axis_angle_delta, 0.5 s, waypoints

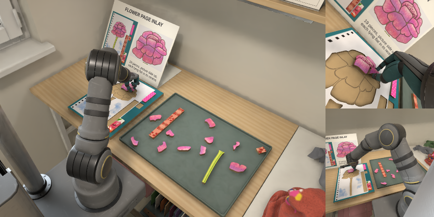R 493 274 36, 2 1 -100, 100 -3 2, 3, tips 13 28 104, 13 51 105, 6 37 59. Base. Camera -141 -419 845, 55 44 -71, 64 -77 1

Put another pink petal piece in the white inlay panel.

position: 0.0 0.2 -0.7; rotation: -0.71 0.71 -0.01 0.5; gripper: 0.0; thumb: 0.0 0.3 -0.1; index: 0.0 -0.2 -0.1; middle: 0.0 0.0 0.0
base: 0.0 0.0 0.0
